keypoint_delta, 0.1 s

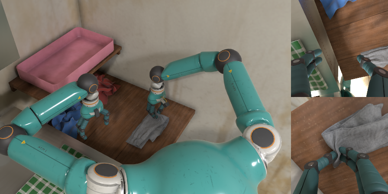R 65 997 951, 0 100 -2, -80 -1 -60, 3, tips 0 -15 145, 12 5 146, -12 5 147. L -187 890 766, 0 100 0, 78 0 63, 90, tips 0 54 146, 12 -53 147, -12 -53 147. Base. Camera 1848, 1 68 73, 100 -2 0

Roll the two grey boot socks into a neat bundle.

R500500500509500506491500493t500497500i500511500m500511500 L500500500504500503497500497t500500500i500500500m500500500 B500500500
